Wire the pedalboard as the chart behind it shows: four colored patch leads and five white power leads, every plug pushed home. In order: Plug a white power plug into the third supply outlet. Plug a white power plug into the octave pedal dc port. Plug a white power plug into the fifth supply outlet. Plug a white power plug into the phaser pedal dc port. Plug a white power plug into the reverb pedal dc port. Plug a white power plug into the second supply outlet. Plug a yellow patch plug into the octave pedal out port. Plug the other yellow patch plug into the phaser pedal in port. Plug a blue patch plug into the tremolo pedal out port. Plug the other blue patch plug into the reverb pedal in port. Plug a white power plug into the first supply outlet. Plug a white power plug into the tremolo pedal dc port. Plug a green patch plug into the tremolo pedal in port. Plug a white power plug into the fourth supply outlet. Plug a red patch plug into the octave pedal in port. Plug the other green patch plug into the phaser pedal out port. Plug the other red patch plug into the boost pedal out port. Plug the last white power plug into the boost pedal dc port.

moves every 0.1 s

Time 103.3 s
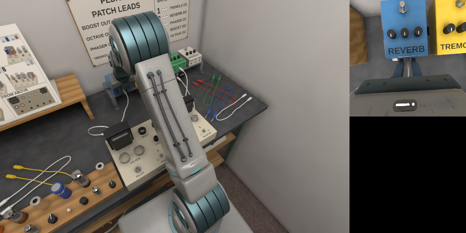C549 R438644414480593530583500556020e484542331 E470550

R500499499
R501493497500501500500
R503485493500502500500
R499484484500509500500
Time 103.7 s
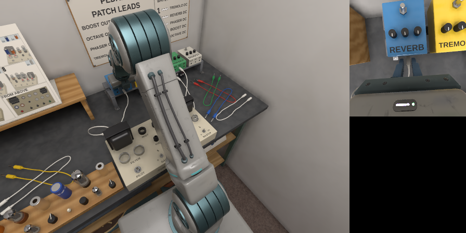C549 R438641413480593530584500555020e485540329 E470550

R493489475500518500500
R489497471500525500500
R489502471499529500500
R489505474499531500500
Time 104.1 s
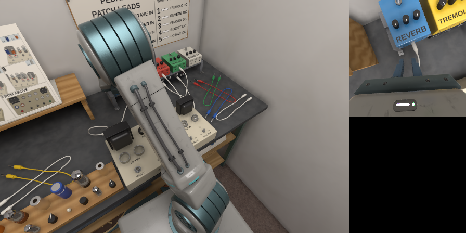C549 R434638401491593535597501523020e476537316 E470550

R489506476500532500500
R490507477500532500500
R491507478499532500500
R491508479499532500500
